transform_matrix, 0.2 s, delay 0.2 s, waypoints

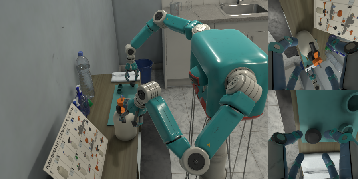R 443 -540 80, 2 1 -100, 63 -77 1, 59, tips 0 -37 123, 37 0 123, 0 36 123, -37 0 123. L 461 166 291, 38 -44 -81, 82 56 7, 80, tips 0 47 123, 46 0 123, 0 -46 123, -47 0 123. Base. Camera 431 1061 981, 0 -85 -53, -100 5 -8
right matrix: 0.774 0.633 0.017 0.443 0.632 -0.775 0.007 -0.540 0.018 0.005 -1.000 0.080; gripper: 0.059; thumb: 0.000 -0.037 0.123; index: 0.037 0.000 0.123; middle: 0.000 0.036 0.123; ring: -0.037 0.000 0.123
left matrix: -0.425 0.822 0.378 0.461 0.696 0.564 -0.444 0.166 -0.579 0.074 -0.812 0.291; gripper: 0.080; thumb: 0.000 0.047 0.123; index: 0.046 0.000 0.123; middle: 0.000 -0.046 0.123; ring: -0.047 0.000 0.123
base: 0.000 0.000 0.000

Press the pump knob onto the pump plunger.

right matrix: 0.774 0.632 0.017 0.443 0.632 -0.775 0.006 -0.537 0.017 0.006 -1.000 0.045; gripper: 0.058; thumb: 0.000 -0.034 0.123; index: 0.035 0.000 0.123; middle: 0.000 0.034 0.123; ring: -0.035 0.000 0.123
left matrix: -0.429 0.821 0.376 0.461 0.692 0.567 -0.447 0.166 -0.581 0.068 -0.811 0.291; index: 0.047 0.000 0.123; middle: 0.000 -0.047 0.123
